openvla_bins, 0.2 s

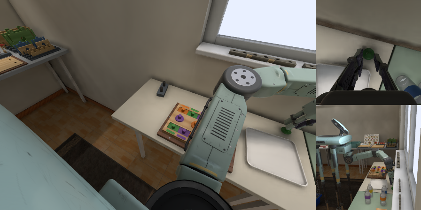R 593 86 543, 6 54 84, 96 20 -19, 28. Base. Camera 514, 0 -68 -73

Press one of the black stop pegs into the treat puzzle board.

129 134 135 128 128 128 59 128 128 128
